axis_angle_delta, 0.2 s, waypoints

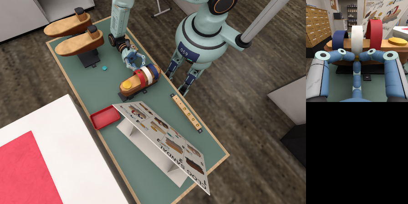R 398 -109 83, 24 97 0, 85 -20 -49, 12, tips 0 -15 132, 12 6 131, -12 7 132. Base. Camera 708 184 746, -31 -17 -94, -65 75 7

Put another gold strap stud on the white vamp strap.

position: 0.0 -0.2 0.0; gripper: 1.2; thumb: 0.0 0.0 0.0; index: 0.0 0.0 0.0; middle: 0.0 -0.1 0.0
base: 0.0 0.0 0.0
